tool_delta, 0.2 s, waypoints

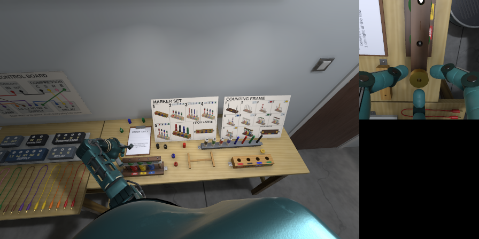R -317 772 340, 0 100 -1, -42 0 -91, 37, tips 0 -27 152, 23 13 152, -23 13 152. Base. Head -35 52. Camera 1726, 0 79 62, 100 0 0

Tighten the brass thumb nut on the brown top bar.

R501500500500499441501i500500500m500500500 B500500500 E500500
